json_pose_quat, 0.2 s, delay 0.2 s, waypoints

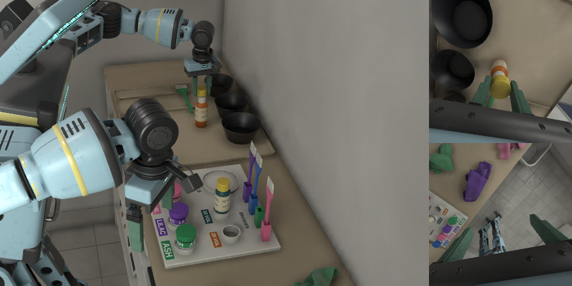R 340 -439 441, 0 0 -100, -42 -91 0, 110. L 477 524 144, 1 0 -100, -96 -29 -1, 35. Base. Camera 370 -1248 1194, 7 81 -58, 100 -6 4
{"right": {"position": [0.340, -0.439, 0.441], "rotation": [0.001, 0.976, -0.216, 0.000], "gripper": 0.110}, "left": {"position": [0.477, 0.524, 0.144], "rotation": [0.003, -0.803, 0.596, -0.002], "gripper": 0.035}, "base": [0.000, 0.000, 0.000]}

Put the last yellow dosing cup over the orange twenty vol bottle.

{"right": {"rotation": [0.000, 0.977, -0.213, 0.003]}, "left": {"position": [0.479, 0.525, 0.118], "rotation": [0.002, -0.802, 0.597, -0.002], "gripper": 0.032}, "base": [0.000, 0.001, 0.000]}
